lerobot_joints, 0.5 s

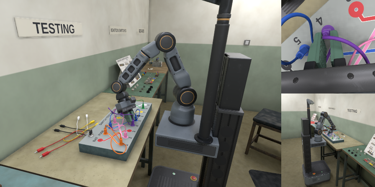R joints -20 18 123 25 62 -149, 324 173 81, -44 23 -87, 46 89 0, 11. Torso joints 434. Base. Camera 35 958 532, 27 -90 -34, -96 -29 2
{"j1.pos": -20.4, "j2.pos": 18.2, "j3.pos": 123.2, "j4.pos": 24.8, "j5.pos": 62.0, "j6.pos": -148.5, "grip.pos": 12, "t1.pos": 434.1, "forward.pos": 0.0, "left.pos": 0.0, "turn_left.pos": 0.0}

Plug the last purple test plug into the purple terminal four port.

{"j1.pos": -20.5, "j2.pos": 20.5, "j3.pos": 123.4, "j4.pos": 25.3, "j5.pos": 59.6, "j6.pos": -149.5, "grip.pos": 0, "t1.pos": 433.4, "forward.pos": 0.0, "left.pos": 0.0, "turn_left.pos": 0.0}
